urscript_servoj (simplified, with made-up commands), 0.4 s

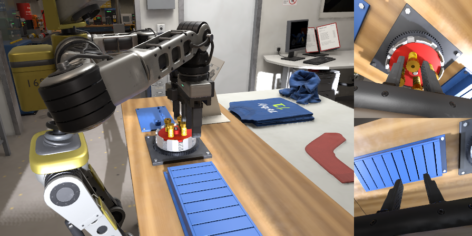R joints 80 102 -64 132 103 -100 43, 261 -384 201, 1 0 -100, 19 98 0, 40. L joints 91 -2 -95 89 -89 85 105, 359 -95 104, 0 0 -100, 23 -97 0, 34. Torso joints 432. Base. Camera -13 -915 468, 37 85 -37, 91 -41 -2
right: servoj([1.3961, 1.7743, -1.1136, 2.3027, 1.7911, -1.7513, 0.7489])
right: rq_move(161)
left: servoj([1.5905, -0.0359, -1.6661, 1.5606, -1.5468, 1.4786, 1.8286])
left: rq_move(177)
set_torso([0.432])
set_base([0.000, 0.000, 0.0000])

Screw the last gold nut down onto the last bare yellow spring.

left: servoj([1.5900, -0.0348, -1.6654, 1.5604, -1.5469, 1.4788, 1.9250])
left: rq_move(255)
